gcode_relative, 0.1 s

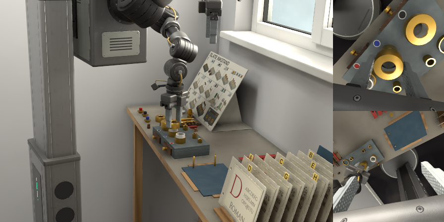R 380 -136 457, 0 0 -100, -45 -89 0, 110. L 371 75 96, 0 0 -100, 93 36 0, 48. Base. Camera -502 -1456 701, 46 84 -30, 88 -47 3

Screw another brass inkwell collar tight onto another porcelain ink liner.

T2 G91 G1 X0.4 Y-0.8 Z-3.0 A0.0 B0.0 C0.0 S41.9
